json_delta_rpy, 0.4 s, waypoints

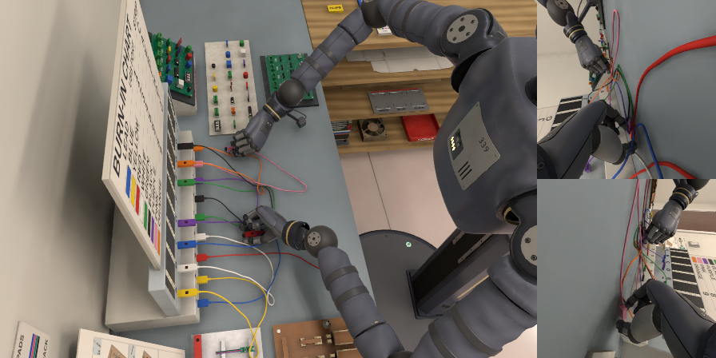R 574 -267 14, 82 -5 -57, 9 100 3, 7, tips 15 31 124, 15 64 126, 7 43 74, -10 40 66, -22 39 60. L 540 3 13, 80 14 -58, -20 98 -3, 9, tips 15 -31 124, 15 -66 125, 6 -44 74, -10 -40 66, -22 -39 60. Base. Camera 512 449 992, -3 -53 -85, -100 2 2

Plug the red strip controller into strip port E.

{"right": {"position": {"x": -4.5, "y": 0.0, "z": -11.6}, "grip": 0.07, "thumb": {"thumb_x": 0.2, "thumb_y": 0.5, "thumb_z": -0.3}, "index": {"index_x": 0.4, "index_y": -1.1, "index_z": -0.6}, "middle": {"middle_x": 0.0, "middle_y": 0.0, "middle_z": 0.1}, "ring": {"ring_x": 0.0, "ring_y": 0.0, "ring_z": 0.1}, "little": {"little_x": 0.1, "little_y": 0.0, "little_z": 0.1}}, "left": {"position": {"x": -18.6, "y": -4.2, "z": -5.8}, "rotation": {"roll": 0.1, "pitch": -0.1, "yaw": 0.1}, "grip": 0.08, "thumb": {"thumb_x": 0.1, "thumb_y": 0.3, "thumb_z": 0.1}, "index": {"index_x": 0.9, "index_y": 3.4, "index_z": 0.0}, "middle": {"middle_x": -0.1, "middle_y": 0.0, "middle_z": -0.1}, "ring": {"ring_x": 0.0, "ring_y": -0.1, "ring_z": 0.7}, "little": {"little_x": 0.1, "little_y": 0.0, "little_z": 0.4}}, "base": {"forward": 0.2, "left": 0.0, "turn_left": 0.0}}
